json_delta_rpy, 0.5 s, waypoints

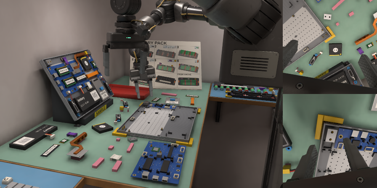R 465 -172 880, -16 -1 -99, -87 -46 14, 48. L 423 172 1053, 0 0 -100, 73 69 0, 110. Base. Camera 95 987 1222, 30 -91 -27, -95 -32 3

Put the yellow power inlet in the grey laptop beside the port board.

{"right": {"position": {"x": 55.9, "y": 85.5, "z": -1.8}, "rotation": {"roll": 0.0, "pitch": -8.3, "yaw": -16.9}, "grip": 0.48}, "left": {"position": {"x": 0.2, "y": 0.7, "z": -0.1}, "rotation": {"roll": -0.1, "pitch": 0.0, "yaw": 0.0}}}
